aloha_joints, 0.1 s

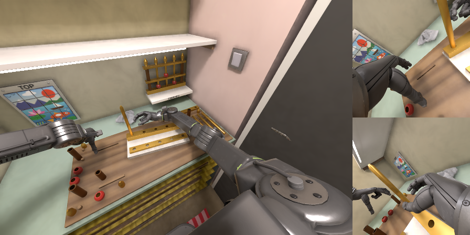R joints 54 18 -45 38 137 -63 -16, 640 -65 142, -33 94 -11, 94 34 5, 28, tips 13 19 104, 20 60 105, 5 59 105, -8 34 56, -18 33 49. L joints 107 36 -122 102 59 -53 82, 584 140 145, 0 0 -100, -100 0 0, 81, tips 13 11 103, 20 -89 104, 5 -90 105, -8 -34 56, -18 -33 50. Torso joints 735. Base. Camera 129 -39 592, 66 -34 -67, -46 -89 0
[1.868, 0.630, -2.133, 1.787, 1.027, -0.933, 1.427, 1.00, 0.013, 0.011, 0.103, 0.020, -0.089, 0.104, 0.005, -0.090, 0.105, -0.008, -0.034, 0.056, -0.018, -0.033, 0.050, 0.941, 0.322, -0.782, 0.655, 2.392, -1.105, -0.275, 0.35, 0.013, 0.019, 0.104, 0.020, 0.060, 0.105, 0.005, 0.059, 0.105, -0.008, 0.034, 0.056, -0.018, 0.033, 0.049, 0.735, 0.000, 0.000, 0.000]

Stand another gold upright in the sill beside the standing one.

[1.868, 0.630, -2.133, 1.788, 1.027, -0.934, 1.427, 1.00, 0.013, 0.010, 0.103, 0.020, -0.089, 0.104, 0.005, -0.090, 0.105, -0.008, -0.034, 0.056, -0.018, -0.033, 0.051, 1.006, 0.350, -0.824, 0.584, 2.324, -1.267, -0.394, 0.35, 0.013, 0.019, 0.104, 0.020, 0.060, 0.105, 0.005, 0.059, 0.105, -0.009, 0.034, 0.055, -0.018, 0.033, 0.049, 0.735, 0.000, 0.000, 0.000]
